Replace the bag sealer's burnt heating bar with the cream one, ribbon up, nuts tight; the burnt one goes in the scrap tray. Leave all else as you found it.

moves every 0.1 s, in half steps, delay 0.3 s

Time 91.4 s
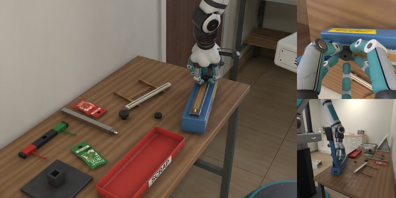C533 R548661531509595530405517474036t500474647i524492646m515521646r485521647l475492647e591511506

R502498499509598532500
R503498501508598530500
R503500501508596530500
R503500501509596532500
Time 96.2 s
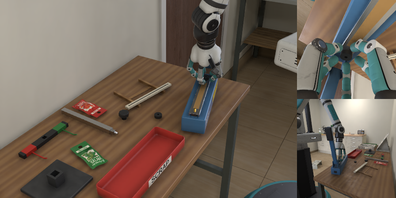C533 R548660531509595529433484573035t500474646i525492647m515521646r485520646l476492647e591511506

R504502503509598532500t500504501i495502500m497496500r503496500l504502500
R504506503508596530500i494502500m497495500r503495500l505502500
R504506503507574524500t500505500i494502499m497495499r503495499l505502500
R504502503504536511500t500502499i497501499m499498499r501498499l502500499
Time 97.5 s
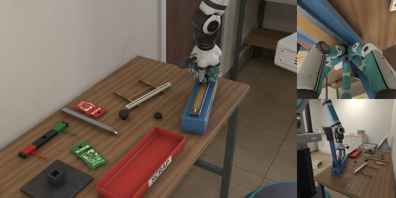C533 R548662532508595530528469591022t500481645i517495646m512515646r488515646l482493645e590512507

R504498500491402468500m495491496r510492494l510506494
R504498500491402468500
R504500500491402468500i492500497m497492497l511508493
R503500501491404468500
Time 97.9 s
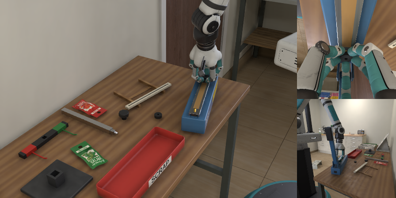C533 R548662531509595530462475589022t500481645i516496644m510515645r487515646l482493646e590512506

R504502500491404468500i491500496l510508493
R504502500491402468500
R503502501491402468500
R503502501491402468500
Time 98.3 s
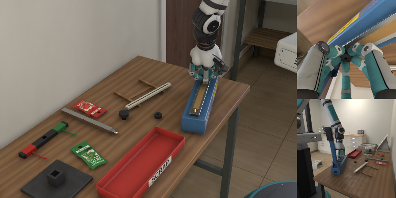C533 R548661531508595530408496539021t500481645i516495645m511514645r488515646l482493646e590512506

R504502503492402470500m495495497
R504500503492404470500
R503500501493404467500
R504502503493402467500t500506497m492496497r506492495l510506494
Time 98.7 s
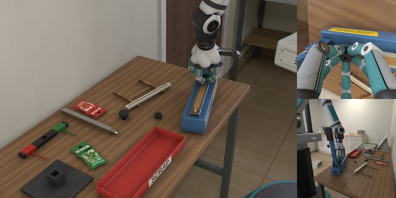C533 R548661531508595529411521459021t500480645i516494645m512512644r489514645l481493646e590512507

R504502503493412472500t500504498i494501497m494497497r504494496l507503496
R504500503496448484500t500501499i498500499m498499499r501498499l502501499
R503498501499482494500t500499500i500499499m500500499r500500501l499500500
R503496501t500499500i500499500m501500500r500501500l499500500
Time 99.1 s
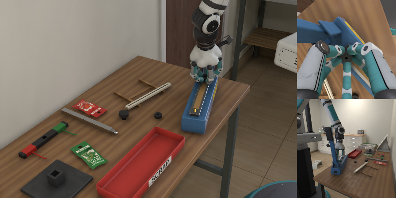C533 R548661531509595530459531414021t500481645i517494645m513513645r490516645l482495645e590512506

R502496499499508503500t500499500i501499500m501500500r500501500l499500500
R503496501499540514500t500499500m501500500l499500500
R503496501498572524500t500497500i503499500m501502500r499502500l497500500
R504496503492588527500
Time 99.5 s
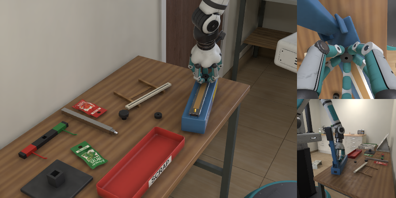C533 R548661531509595530493530405024t500480645i518493646m514514645r489517646l481494645e591512506

R503498505487588526500t500500501i500501501m497502501r499499501l500499501
R504502507483566519500i497502501m496500501r500497501l502500501
R503504505482538513500t500502501
R502502503488516507500t500504501m498498500r502497500l504501500
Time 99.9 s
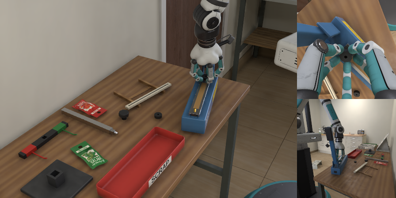C533 R548661531507597523447523418028t500477645i520492646m515516645r488518646l478494645e592511508

R503500501t500501500i498501499m499499499r501499499l501500499
Rt500502498i493503496m496495497r504495497l505501497
Rt500505497i489504494m493492495r506491495l509503495
R503496501t500504497i491503495m495494496r505493496l507502496
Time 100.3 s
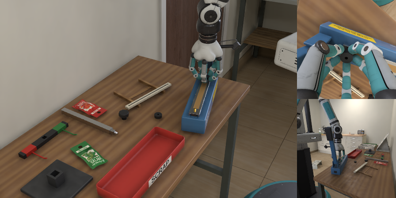C533 R548662532503599510421509439025t500479646i519494647m512516647r488516647l480494646e594510513

R503492501t500503499l507502497
R503486501
R503482501t500504498i490503495m495493496r506493495l508503496
R503476501t500505497i489503494m494492495r507491494l510503495
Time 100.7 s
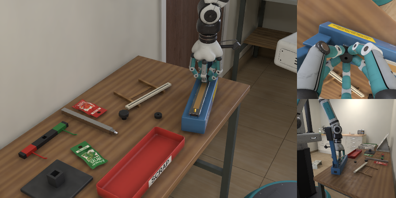C533 R548662532503599510421508439022t500481645i518494646m511515646r489515646l481494646e594510513

R502480499t500504498i490503495m495494496r506493496l509503496
R502490499t500502499i492503496m496496497r504495497l507502497
hold
Ri492502496
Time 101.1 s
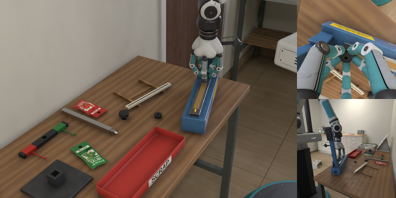C533 R548659532503599510421508439021t500481645i518494646m511514645r489515646l481494646e596508513

hold
R503496498
R501490493504502500500r505495496
R492482486507506501500
R477482479505516502500
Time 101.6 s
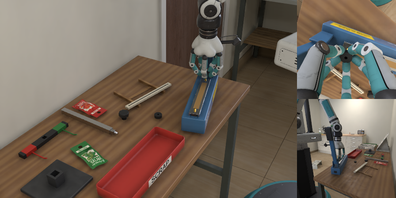C533 R548658532503599510421508439021t500480645i518494646m511514645r489515646l481494646e597508512

R459488477500530504500r505495497
R439496473495546507500
R423502470491560509500t500503498i491502496m495496497l508503496
R412510467491568509500t500504498i490503495m494495497r506494496l509503495
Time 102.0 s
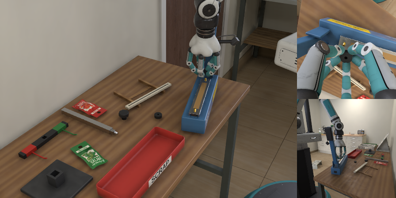C533 R544655528503599513416510447021t500480645i518494646m511514645r489515646l481494646e597507509

R410520466489572509500t500505498i489503495m494494496r507493495l510503495
R418532468488566507500t500505498i488503494m493493496r507492495
R431542475491554505500l510503495
R453554483495538503500
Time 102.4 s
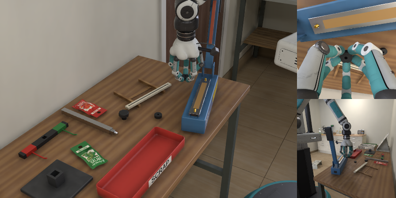C533 R526656522502600507401502490021t500481645i517494646m511514645r489515646l481494646e590513508

R475562489495522503500
R491560496497510504500m493493495
R500552500
R502536499
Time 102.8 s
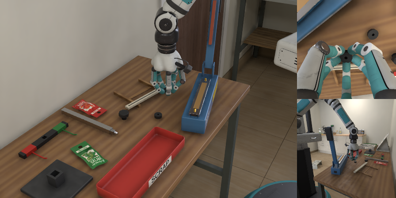C533 R512667516501600501403501526021t500481645i517494646m511514646r489515646l481494646e578525508

R503526498t500502499i493502496m496496497r504496497l506502497
R503518501t500501499i498501499m499499499r501499499l502501499
R503514501t500499500i501500500m500501500r500501500l499500500
R503506501
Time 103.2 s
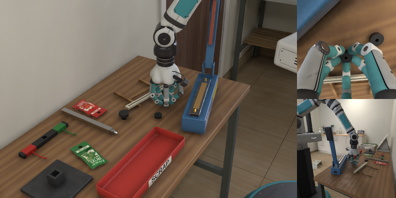C533 R511678516500600500404500529021t500481645i517494646m511514646r489515646l481494646e572533508

Rt500499500m500501500r500501500
Rt500499500i501499500m500501500r499501500l499499500
Rt500496500i503498500m502503500r498503500l497499500
Ri505498500m503503500r497503500l495498500
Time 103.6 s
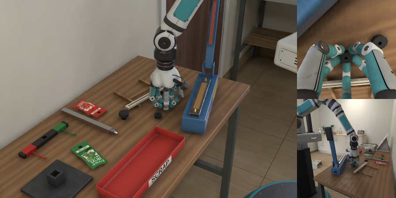C533 R511680516500600500404500528024t500480645i519494647m512515646r488516646l480494646e571535509

Rm503504500r497504500l496499500
R502494499t500498501i504499500m502504500
R502482499t500498501l499500501
R502468499t500498501i502500500
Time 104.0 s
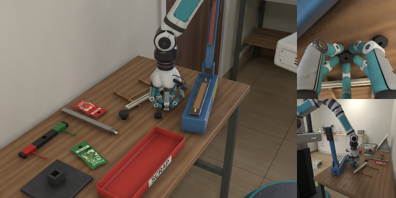C533 R512681516500600500404500528029t500477645i521492646m513518646r487518646l478493646e571535509

R503456501r499501500
R503448501
R502438499t500499500
R502436499l499500500
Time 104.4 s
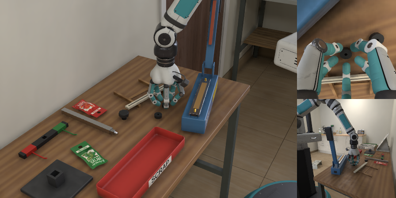C533 R511677516500600500404500528036t500474646i525492646m515521646r485521646l475492646e572533508

R503444501
R503460501
R502478499
R502492499
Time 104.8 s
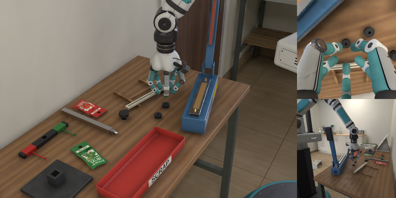C533 R512664516500600500404499528037t500473646i525492647m515521646r484521646l475492647e578525508

hold
hold
Rt500499501i501500501m501501501r500501501l499499500
Rt500489504i515495505m507509504r494509504l487495504
Rt500469506i546485504m519526506r482526506l465488506
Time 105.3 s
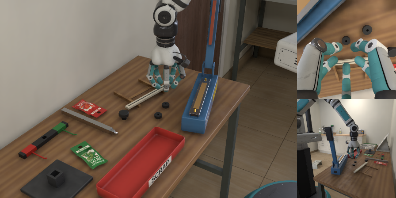C533 R511660516500600500404500528038t500473646i525492647m515521646r484522646l474492647e580522507

Rt500450502i567478493m530541502r470541502l429477492
Rt500451497i569477479m530542497r470542497l429477481
Rt500467494i547485479m521529494r479529494l455485482
Rl481494488
Ri510497492l489497491
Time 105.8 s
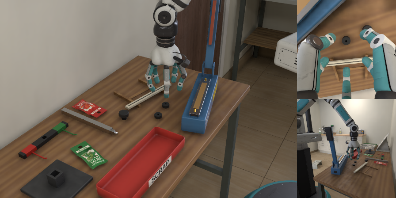C533 R511660516500600500404500528076t500453652i552483653m527537652r473537652l452484653e580522507

hold
Rt500501500m500500499l494498495
R508496498t500511500m498497500r502497500
R514494497t500513500m496494500r504494500
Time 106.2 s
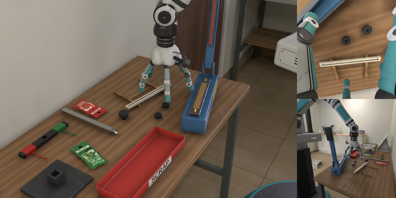C533 R511660516500600500404500528158t500411647i611464631m552572647r448572647l393465634e580522507

R518492495t500511499m494492500r506492500
R519492496t500507500m494491500r506491500
R519492496t500505500m494491500r506491500
R519492496t500504500m494492500r506491500
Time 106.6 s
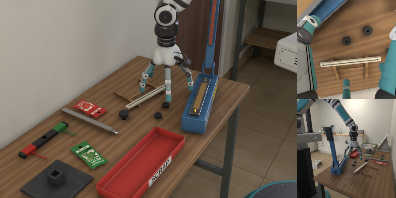C533 R513659516500600500404500528152t500420647i613464629m550569647r450569647l387463629e581521507

R518492495t500504500m494491500r506491500
R518492495t500505500m493491500r506492500
R519492496t500506500m493491500r506492500
R519492496t500507500m493491500r507491500
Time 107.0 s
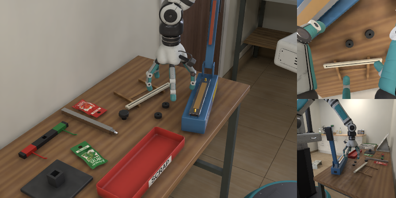C533 R516658515500600500404500528129t500428647i613464629m543558647r457558647l387463629e583519507

R520492495t500508500m493491500r507491500
R518492495t500508500m493490500r507491500
R518492495t500508500m493490500r507491500
R519492496t500508499m493490495r507491497
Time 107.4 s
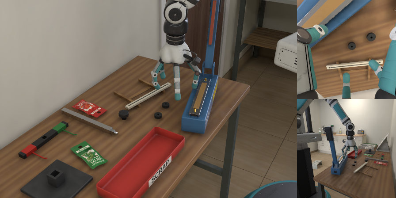C533 R520657514500600500404500528107t500435647i613463629m535548647r465549647l387463629e586516506

R520492495t500509500m493490491r507490493
R520492495t500509500m493491488r507490489
R518492495t500510498m497496494r505493491
R518494495t500511494m498497494
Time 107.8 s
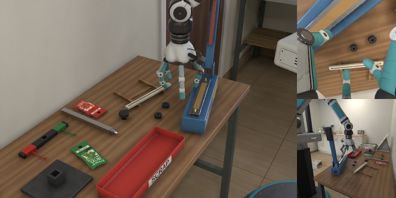C533 R523656513500600500404500528082t500445647i613463629m526536646r473538647l387463629e588514506

R518492495t500511491m499498497r502498496
R519492496t500510490
R519492496t500505494
R519494496t500503496
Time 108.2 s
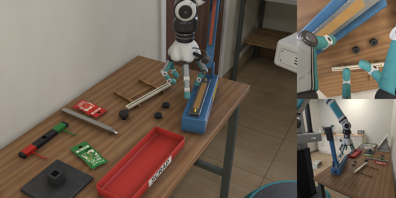C533 R527654512500600500404500528058t500457644i613463629m520528635r480527636l387463629e590512505

R520494495t500502499r500499500
R519492494t500501501i498501502m498497498r501497498l502501502
R518492495t500499501i501500500m500500499r500500499l499500500
R518494495t500500499
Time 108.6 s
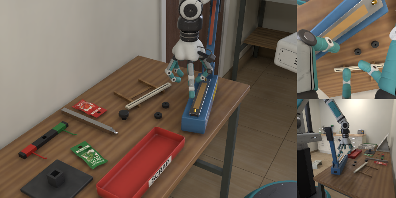C533 R530653511500600500404500528049t500467635i613463629m519526633r482526633l387463629e593510505

R519494496t500501498m501501501r499501501
R520494495t500501498
R519492496
R519494496
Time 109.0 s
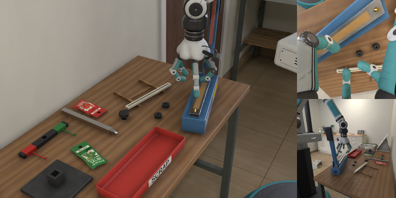C533 R534652510500600500404500528048t500467635i613463629m519525632r482525632l387463629e595508504

R520494495
R519494494
R518494495
R519496496
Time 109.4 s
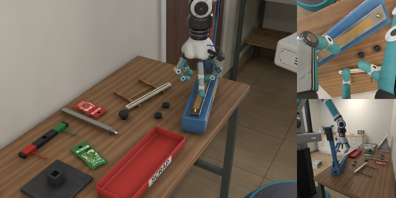C533 R537651509500600500404500528048t500468633i612464630m519526633r481526633l388464630e598506504

R519496496
R520496495
R516498496
R514504497
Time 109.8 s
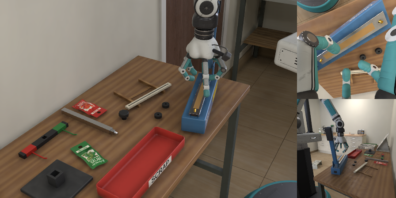C533 R541650508500600500404500528048t500468633i612464630m519526633r481526633l388464630e600505503

R511504499
hold
hold
R498510501
